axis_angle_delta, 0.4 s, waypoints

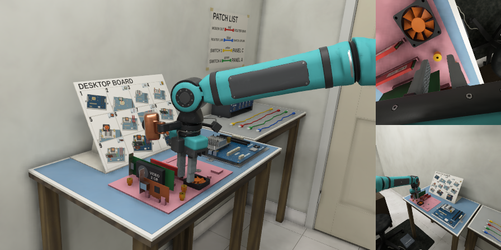R 769 201 858, 0 0 -100, -96 27 0, 30. Base. Camera 331 849 1225, 54 -79 -28, -82 -57 6

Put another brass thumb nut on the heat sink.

position: 0.3 0.0 -3.0; rotation: -0.21 0.23 -0.95 0.4
base: 0.0 0.0 0.0
